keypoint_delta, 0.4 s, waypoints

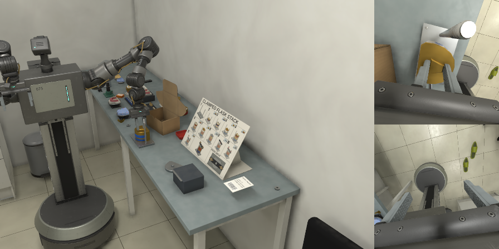R -831 689 1531, 0 100 0, -89 0 -45, 110. L -278 950 1788, 5 99 -11, -89 0 -45, 29. Base. Camera 1039, 0 46 89, 100 1 0

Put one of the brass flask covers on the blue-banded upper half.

R500500500 L500500500487500493514500507 B500500500
